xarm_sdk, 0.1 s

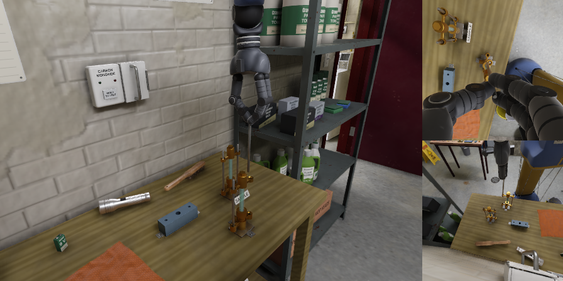R 489 -543 1198, -9 8 -99, -98 16 11, 0, tips 0 -9 175, 15 3 176, -15 10 178. Base. Camera 250 100 1415, 46 -80 -39, -87 -48 -3
arm.set_servo_cartesian([488.9, -542.5, 1198.0, 173.9, 3.8, -99.5])
arm.set_gripper_position(0)
arm.move_thumb(0.0, -8.7, 175.3)
arm.move_index(15.2, 2.9, 175.8)
arm.move_middle(-15.2, 10.2, 177.7)
base.move(0.0, 0.0, 0.0)

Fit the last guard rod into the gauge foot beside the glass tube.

arm.set_servo_cartesian([483.2, -538.8, 1193.8, 173.7, 3.5, -99.1])
arm.set_gripper_position(2)
arm.move_thumb(0.0, 1.5, 171.1)
arm.move_index(15.2, -2.2, 173.0)
arm.move_middle(-15.2, -1.9, 172.7)
base.move(0.0, 0.1, 0.0)
